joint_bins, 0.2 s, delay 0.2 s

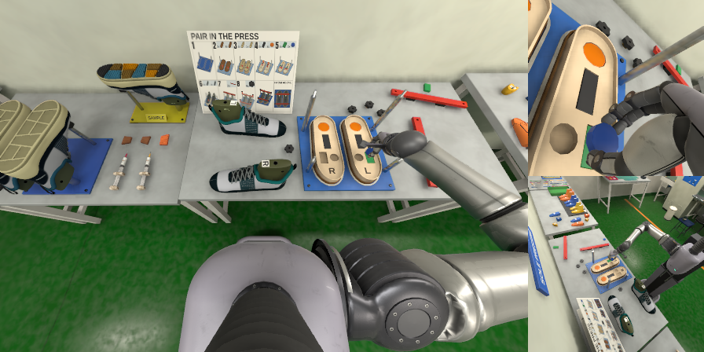R joints 122 93 42 114 -132 -54 63, 451 -389 899, 0 0 -100, 90 -44 0, 26, tips 12 19 104, 20 57 105, 5 58 105, -9 36 47. Torso joints 792. Base. Head 0 66. Camera 109 -2 1442, 41 0 -91, 0 -100 0

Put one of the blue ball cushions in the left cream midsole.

125 124 124 125 126 137 128 33 128 128 128 128 128 128 128 128 128 128 128 128 128 128 128 128 128 128
